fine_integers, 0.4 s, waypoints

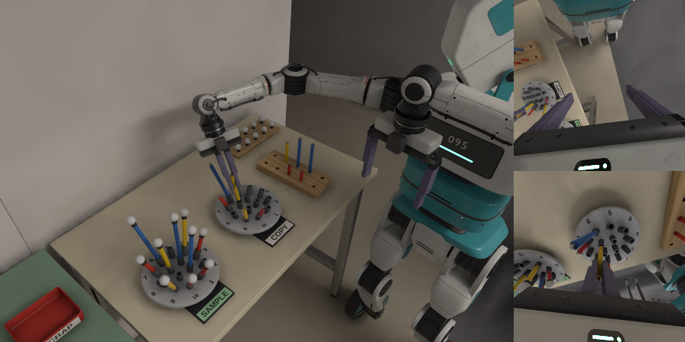R 498 -460 141, 0 48 -88, -94 30 16, 11. L 372 -29 356, 0 0 -100, 0 100 0, 128. Base. Camera 1049 285 988, -50 -57 -65, -75 66 0
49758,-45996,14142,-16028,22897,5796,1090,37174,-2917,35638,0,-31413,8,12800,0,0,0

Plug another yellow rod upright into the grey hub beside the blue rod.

49726,-45956,13634,-16031,22894,5806,0,37162,-2922,35641,2,-31413,7,12800,-11,-4,1
